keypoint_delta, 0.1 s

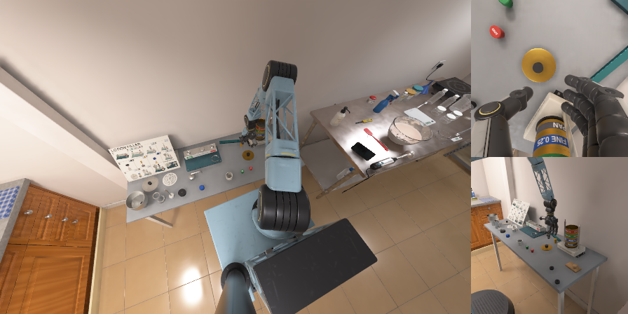R 110 1070 798, 0 100 0, -71 0 70, 58, tips 0 -44 176, 30 36 178, 0 37 178, -30 36 178. Camera 1202, 0 85 52, 100 0 0

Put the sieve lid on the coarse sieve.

R502540470496500503504500497t500504499i500496500m500496500r500496500
